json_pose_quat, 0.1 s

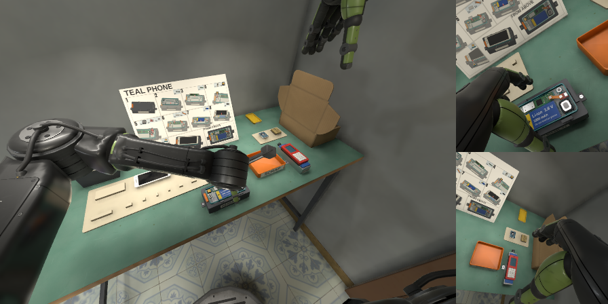R 421 -256 419, 0 0 -100, 100 0 0, 96, tips 15 -12 123, 21 106 124, 4 106 125, -13 107 122, -28 104 102. L 401 -61 76, 2 -14 -99, -96 -28 2, 96, tips 16 12 123, 24 -105 124, 6 -106 126, -10 -40 66, -21 -39 59. Base. Head -10 42. Camera 104 -16 486, 73 -12 -67, -17 -99 0
{"right": {"position": [0.421, -0.256, 0.419], "rotation": [0.002, -0.707, -0.707, 0.000], "gripper": 0.096, "thumb": [0.015, -0.012, 0.123], "index": [0.021, 0.106, 0.124], "middle": [0.004, 0.106, 0.125], "ring": [-0.013, 0.107, 0.122], "little": [-0.028, 0.104, 0.102]}, "left": {"position": [0.401, -0.061, 0.076], "rotation": [0.050, 0.800, -0.596, 0.050], "gripper": 0.096, "thumb": [0.016, 0.012, 0.123], "index": [0.024, -0.105, 0.124], "middle": [0.006, -0.106, 0.126], "ring": [-0.010, -0.040, 0.066], "little": [-0.021, -0.039, 0.059]}, "base": [0.000, 0.000, 0.000], "head": [-0.166, 0.736]}

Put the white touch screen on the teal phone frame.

{"right": {"rotation": [0.001, -0.707, -0.707, 0.000]}, "left": {"position": [0.402, -0.060, 0.080], "gripper": 0.089, "thumb": [0.015, 0.001, 0.124], "index": [0.024, -0.094, 0.125], "middle": [0.006, -0.095, 0.126], "ring": [-0.010, -0.041, 0.065]}}
